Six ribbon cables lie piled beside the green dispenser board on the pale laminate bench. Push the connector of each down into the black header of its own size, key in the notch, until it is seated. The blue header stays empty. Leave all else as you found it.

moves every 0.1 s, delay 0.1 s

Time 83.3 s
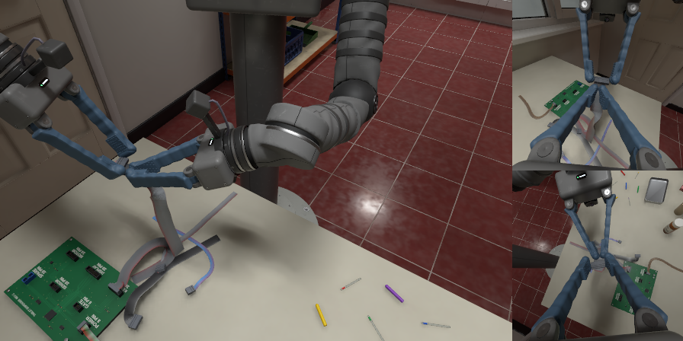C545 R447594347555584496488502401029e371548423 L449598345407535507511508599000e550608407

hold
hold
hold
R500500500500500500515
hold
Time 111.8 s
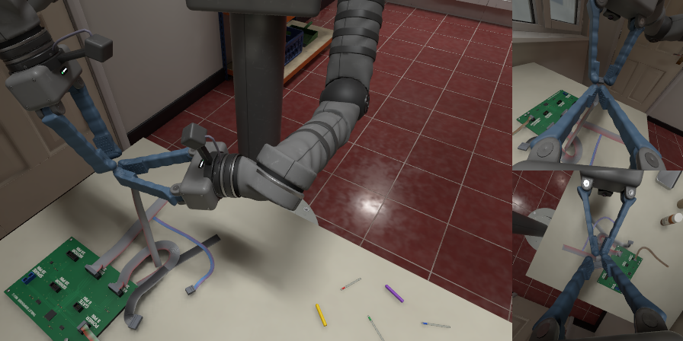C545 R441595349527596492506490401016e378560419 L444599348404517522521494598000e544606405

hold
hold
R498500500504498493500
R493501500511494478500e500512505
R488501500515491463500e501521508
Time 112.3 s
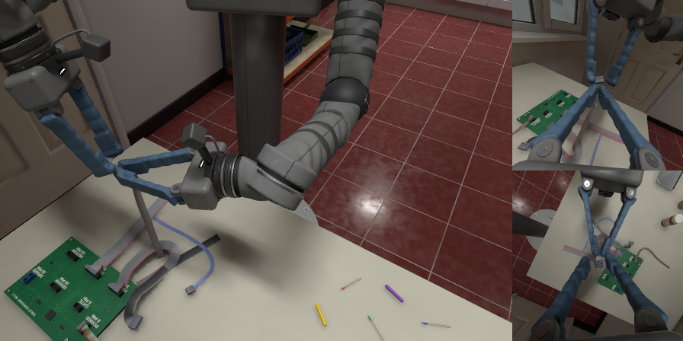C545 R441595349530595494507492401031e378560419 L444599348404517522521494598000e544606405

R486500499513491452500e502529512
R487499499507494449500e503533514
R488499499501499452500
R490499499497502458500
R492499499495504467500
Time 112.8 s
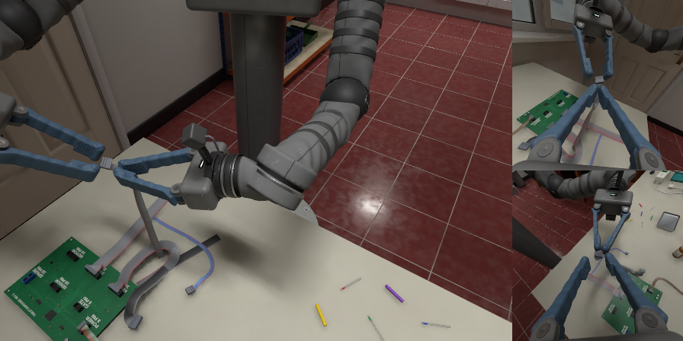C545 R435595349581557510514497401031e378570424 L444599348404517522521494598000e544606406

R494499499495504476500
R497499499497504486500
R498500500498502493500
R499499500499501497500
R500500500
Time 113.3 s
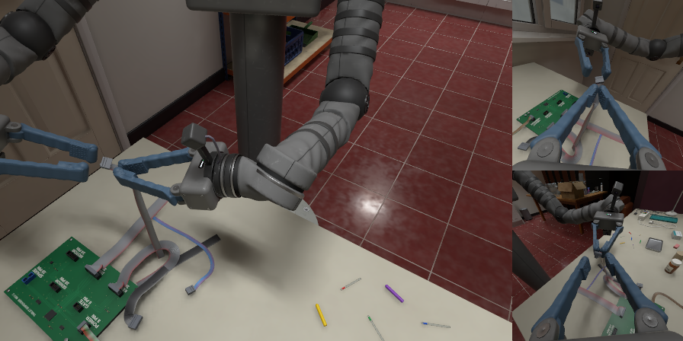C545 R433595349594533503507489401031e379579429 L444599348404517522521494598000e544606405

hold
hold
R502500500512503505497
R505500500525506510500
R507499500533510513500
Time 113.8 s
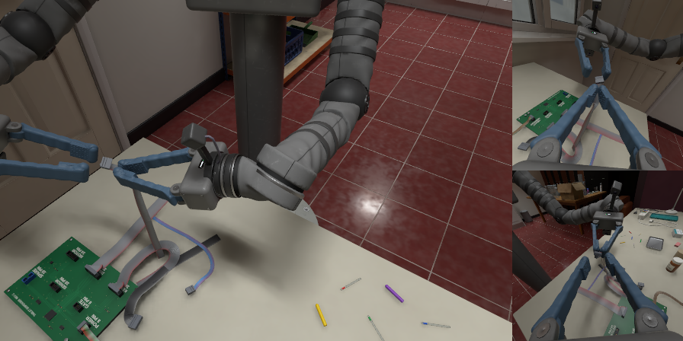C545 R434595349594534504506495400031e379579429 L444599348404517522521494598000e544606405

R508500501533511514500
R508501501525509511500
R508502501516506507500
R508503500
R508504501
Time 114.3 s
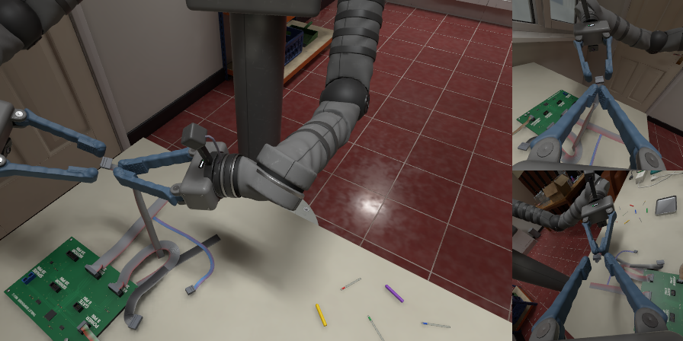C545 R437595349588546508492532406028e376572427 L444599348404517522521494598000e544606405

hold
R504502500500500500472
hold
hold
hold
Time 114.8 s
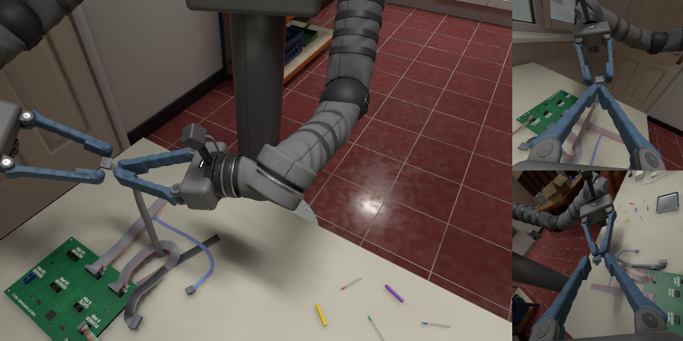C545 R439596349588547508491533406026e377572427 L444599348404517522521494598000e544606405

hold
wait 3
R502495499e502501498 L499502501
R504491497 L498504502
R508489495 L497505502
R511489494 L496505503
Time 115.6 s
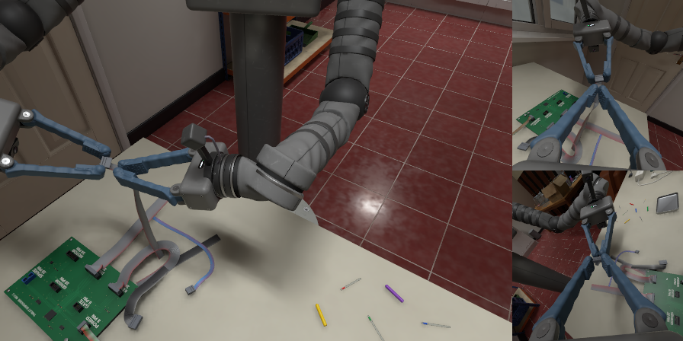C545 R440595349588547508491533406015e377573426 L443599348404517522521494598000e544606406

R514492495 L495504502e493502504
R514494495 L494503502500500500512
R511497497
L497501501
L498501501
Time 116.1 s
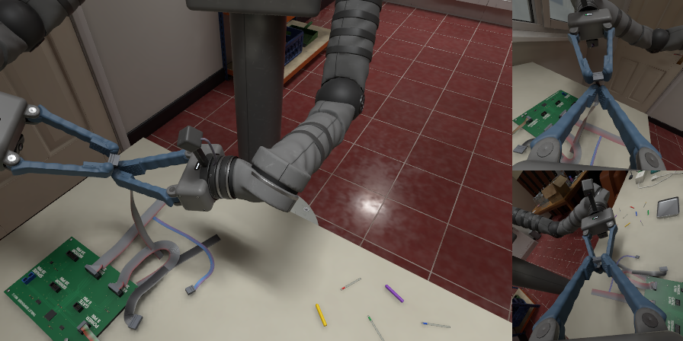C545 R444592346588547508491533406015e379572424 L442600349404517522521494598001e542607407

R499499500 L501499500500500500532
R492492500499499500500 L514497497
R485484500496498501500 L526495494
R481482503490494502500 L525495494
R481487506482490504500
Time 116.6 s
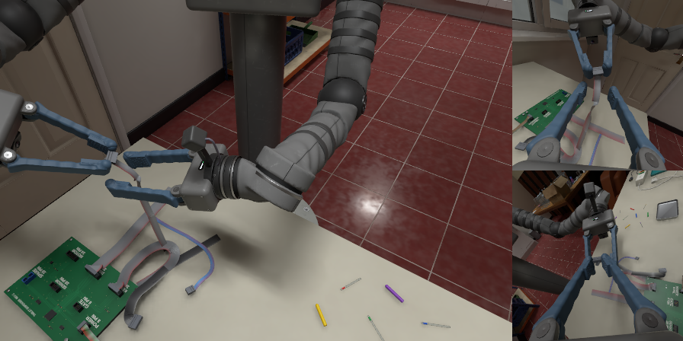C545 R443589346588547508492532406015e378570423 L445600348404517522521494598044e544607407

R485498511473483506500
R488507515465477507500
R491514518459471508500e499515510
R492517520457467509500e502519510
R493519519456464509500
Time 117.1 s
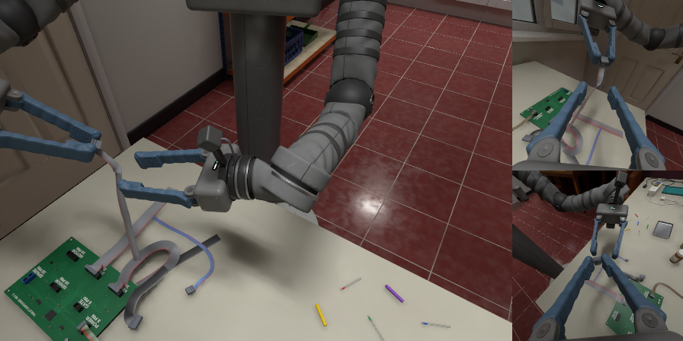C545 R437588351582557508515493401015e376570426 L448599347404517522521494598044e547607406

R493519516457462509500
R493519511458460509500
R493518506460459509500e512515498
R493518501461458509500
R493518496463456509500e514508492
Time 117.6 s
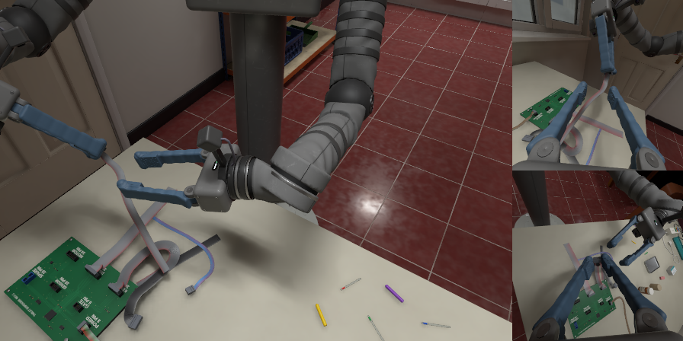C545 R434596357569572509563447444015e378578429 L448599347404517522521494598044e547607406

R492519491465455510500e510500490
R491518487466453510500e508494488
R490518483468452510500e508493487
R490519481469451510500e511495486
R489519480471450510500e513496486
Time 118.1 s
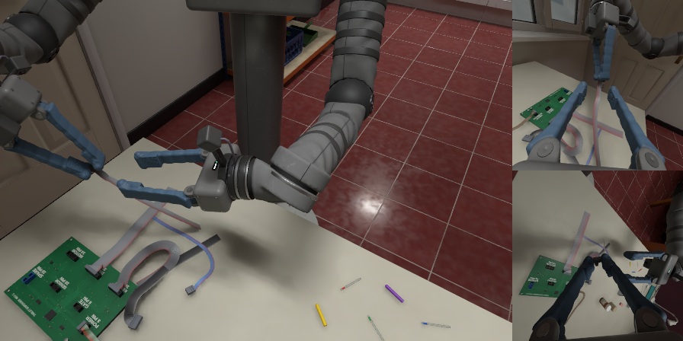C545 R430604353552585508582447523015e383579425 L448599347404517522521494598044e547607406

R489520481473449510500e513497487
R489520481475448511500e514499488
R488520482477447511500e514500489
R488521482479446511500e515502490
R487521482481445511500e515502491
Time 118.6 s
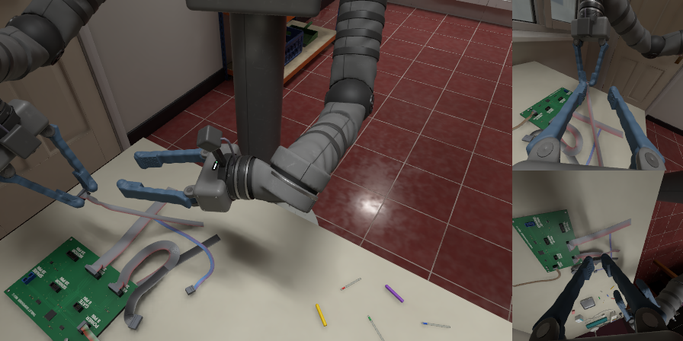C545 R426612345534594506543478588015e389577419 L448599347404517522521494598044e547607406

R486521482483445511500
R486521482485444512500
R484522482487444512500
R484522482489444513500
R483524481492448512500
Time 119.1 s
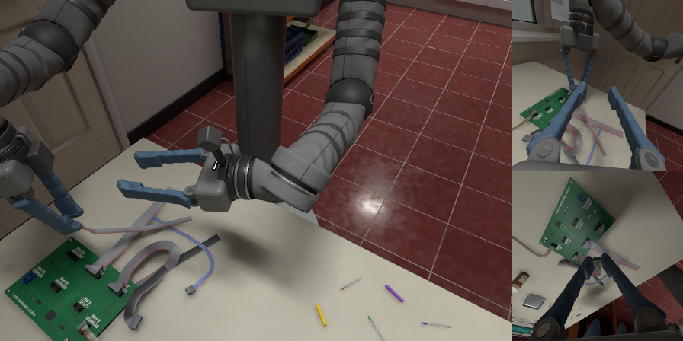C545 R420621338515599503467502594015e397580415 L448599347404517522521494598044e547607406

R482526479494454511500
R482530477496465509500
R482532475497477506500
R483534476498488504500
R485532478498495502500
